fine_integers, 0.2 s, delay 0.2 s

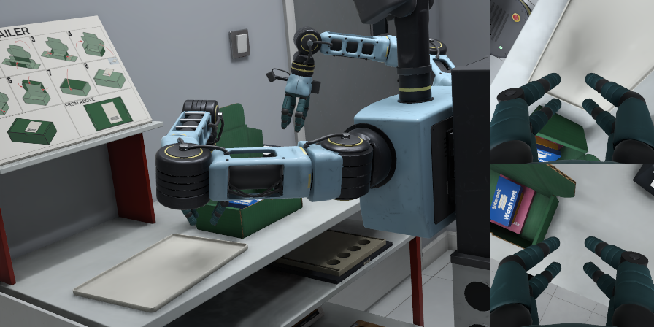R 525 -220 1052, 24 11 -97, 43 -90 0, 28, tips 19 -22 131, 19 22 131, -19 22 131, -19 -23 131. L 448 220 949, 10 3 -99, 76 64 9, 28, tips 19 23 131, 19 -22 131, -19 -22 131, -19 22 131. Base. Camera -554 1180 1412, 65 -72 -25, -76 -65 -11
52503,-22048,105221,-29807,-6736,-3957,2811,1856,-2197,13077,1857,2234,13086,-1857,2242,13063,-1857,-2277,13131,44832,21967,94886,13026,27751,1078,2818,1860,2282,13144,1857,-2155,13078,-1857,-2201,13071,-1857,2172,13095,0,0,0

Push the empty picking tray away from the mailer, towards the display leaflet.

52488,-22019,105236,-29816,-6734,-3957,2899,1856,-2216,13081,1857,2295,13108,-1857,2318,13106,-1857,-2266,13136,38043,29780,92035,19890,22530,2085,2861,1860,2314,13131,1857,-2222,13093,-1857,-2270,13086,-1857,2231,13099,-4,-3,-1
